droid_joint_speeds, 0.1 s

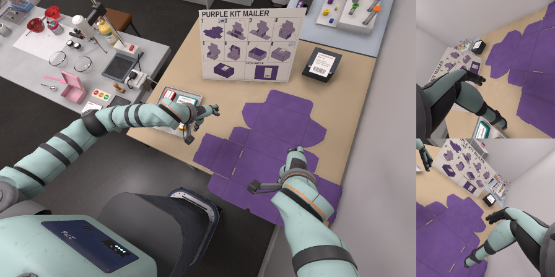R joints -19 142 10 120 94 -28 68, 446 -331 1102, 0 0 -100, 100 0 0, 81, tips 13 -10 103, 18 89 104, 3 90 105. L joints 65 19 -50 92 67 -101 74, 515 -43 1002, 0 6 -100, -90 44 3, 81, tips 13 10 103, 18 -89 104, 3 -90 105. Torso joints 305. Base. Camera 305 -244 1623, 23 25 -94, 45 -89 -13

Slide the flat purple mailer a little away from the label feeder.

[-0.04, 0.02, 0.02, -0.01, -0.02, 0.02, 0.02, 0.00, 0.000, 0.000, 0.000, 0.000, 0.000, 0.000, 0.000, 0.000, 0.000, -0.85, -0.57, 0.52, -0.20, -0.76, -0.01, -0.53, 0.00, 0.000, 0.000, 0.000, 0.000, 0.000, 0.000, 0.000, 0.000, 0.000, 0.004, 0.000, 0.000, 0.00]
